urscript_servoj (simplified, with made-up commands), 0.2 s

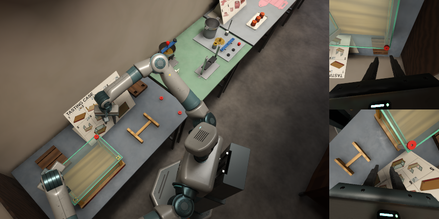R joints 128 19 -121 92 126 -75 126, 610 -86 182, 1 0 -100, 93 38 1, 42. L joints 104 49 -76 92 -93 85 -146, 732 304 267, 50 -17 -85, 18 98 -9, 42. Torso joints 614. Base. Camera 175 399 1437, 11 -47 -87, -94 -33 6
right: servoj([2.2340, 0.3366, -2.1112, 1.6122, 2.1960, -1.3036, 2.2032])
right: rq_move(172)
left: servoj([1.8103, 0.8595, -1.3266, 1.6013, -1.6318, 1.4868, -2.5457])
left: rq_move(172)
set_torso([0.614])
set_base([0.000, 0.000, 0.0000])

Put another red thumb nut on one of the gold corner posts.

right: servoj([2.2361, 0.3607, -2.1220, 1.6375, 2.1878, -1.3008, 2.1999])
left: servoj([1.7894, 0.9281, -1.2924, 1.7123, -1.6806, 1.3847, -2.4973])
set_base([0.000, 0.000, -0.0001])
